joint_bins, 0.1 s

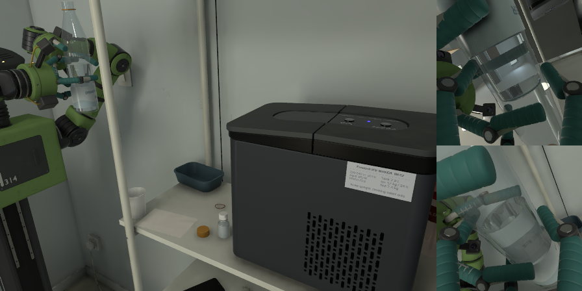R joints 140 38 -107 103 23 29 -70, 396 83 406, 3 100 -5, 100 -3 -1, 81. L joints 152 33 -83 114 80 -85 77, 420 53 438, 96 -15 -23, 15 99 0, 86. Torso joints 634. Camera 1162 -434 530, -53 77 -35, 83 56 -4

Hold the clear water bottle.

128 128 128 128 128 128 128 192 128 128 128 128 128 128 128 250 128
